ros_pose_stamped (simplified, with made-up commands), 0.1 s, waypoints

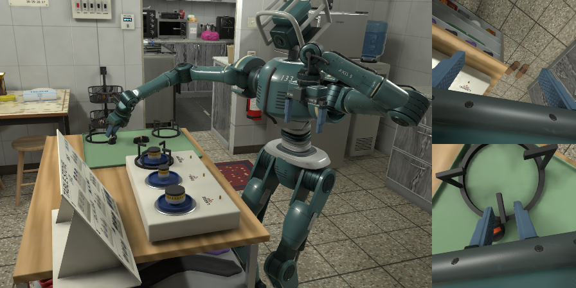R 512 -622 41, 23 -47 -85, -90 -44 1, 30. L 289 284 297, 0 0 -100, 1 100 0, 110. Base. Camera 1191 970 632, -60 -72 -35, -78 62 4
right_pose: {position: {x: 0.5118, y: -0.6217, z: 0.0414}, orientation: {x: 0.818, y: -0.506, z: 0.231, w: 0.147}}
right_gripper: {position: 0.0298}
left_pose: {position: {x: 0.2893, y: 0.2843, z: 0.2974}, orientation: {x: 0.004, y: 1.000, z: 0.002, w: 0.001}}
left_gripper: {position: 0.1100}
base: {forward: 0.0000, left: 0.0000, turn_left: 0.000}

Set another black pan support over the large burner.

right_pose: {position: {x: 0.5121, y: -0.6217, z: 0.0374}, orientation: {x: 0.821, y: -0.503, z: 0.229, w: 0.142}}
left_pose: {position: {x: 0.2897, y: 0.2835, z: 0.2973}, orientation: {x: 0.000, y: 1.000, z: -0.001, w: 0.000}}
base: {forward: -0.0002, left: -0.0006, turn_left: 0.000}
